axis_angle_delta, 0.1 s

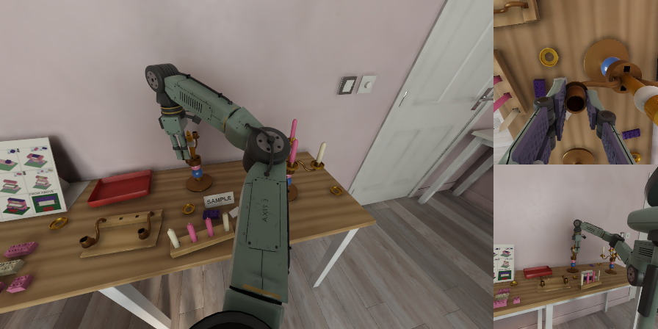R 796 92 236, 0 -1 -100, 98 -17 0, 24. Base. Camera 241 -19 561, 78 -18 -59, -22 -98 0

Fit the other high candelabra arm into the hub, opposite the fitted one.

position: 0.0 0.0 -0.4; gripper: 1.4
base: 0.0 0.0 0.0
